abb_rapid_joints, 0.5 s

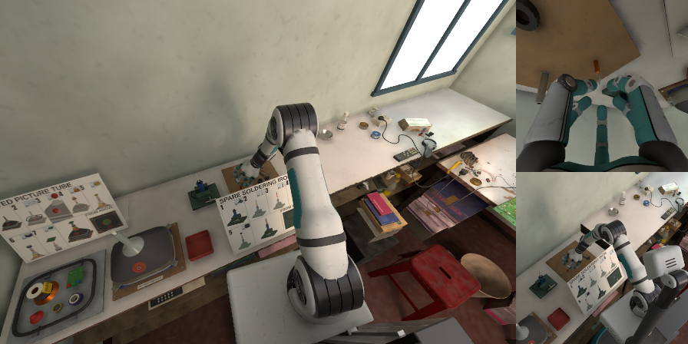R joints 4 54 94 56 37 -142, 656 82 102, 16 49 -86, -5 87 49, 37, tips 0 -26 147, 25 -8 147, 16 21 146, -16 22 146, -25 -8 146. Torso joints 761. Base. Camera 17 166 942, 61 -17 -77, -27 -96 0
MoveAbsJ [4.4,54.3,94.0,55.7,37.4,-142.0], vmax, fine, tool0;
g_MoveTo 36.9;
Set_thumb [0.0,-26.3,146.6];
Set_index [24.9,-8.0,146.6];
Set_middle [15.6,21.4,146.4];
Set_ring [-15.6,21.5,146.4];
Set_little [-25.1,-7.8,146.4];
Set_torso [761.3];
Set_base [0.0,0.0,0.0];

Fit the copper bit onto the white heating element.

MoveAbsJ [4.0,59.1,91.2,58.2,36.2,-144.6], vmax, fine, tool0;
g_MoveTo 37.0;
Set_thumb [0.0,-25.8,146.7];
Set_index [25.4,-7.8,146.5];
Set_middle [15.6,21.6,146.7];
Set_ring [-16.2,21.9,146.5];
Set_little [-25.4,-8.0,146.8];
